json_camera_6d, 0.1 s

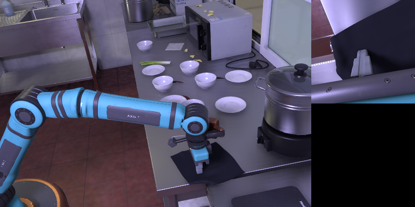R 157 238 1081, 13 84 53, -15 -51 85, 0. Camera 800, -13 -84 -52
{"arm": {"position": [0.157, 0.238, 1.081], "rotation": [-0.981, 0.187, -0.057, -0.147, -0.512, 0.846], "gripper": 0.000}}

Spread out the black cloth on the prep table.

{"arm": {"position": [0.161, 0.253, 1.059], "rotation": [-0.981, 0.187, -0.056, -0.146, -0.510, 0.848], "gripper": 0.000}}
